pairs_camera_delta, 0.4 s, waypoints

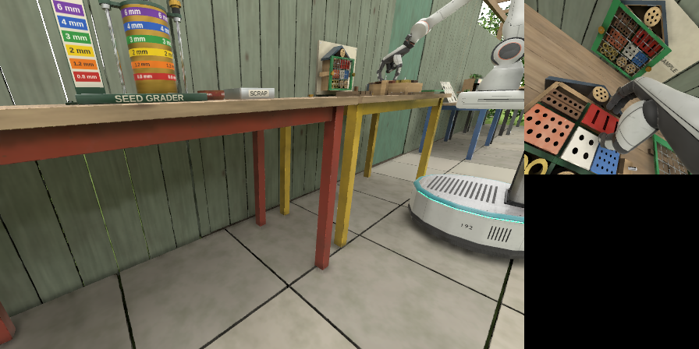R 831 -634 1441, 2 95 33, -60 -25 76, 61, tips 21 25 177, 34 107 178, 9 108 178, -14 59 81, -31 59 73. Base. Camera 807, -2 -94 -33

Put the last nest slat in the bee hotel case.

position x=+1 y=-3 z=-1 grip=+2 thumb thumb_x=+0 thumb_y=+0 thumb_z=+0 index index_x=+0 index_y=+2 index_z=+0 middle middle_x=+0 middle_y=+1 middle_z=+0 ring ring_x=+0 ring_y=-2 ring_z=+8 little little_x=+1 little_y=-3 little_z=+8 | base forward=+0 left=+0 turn_left=+0.0
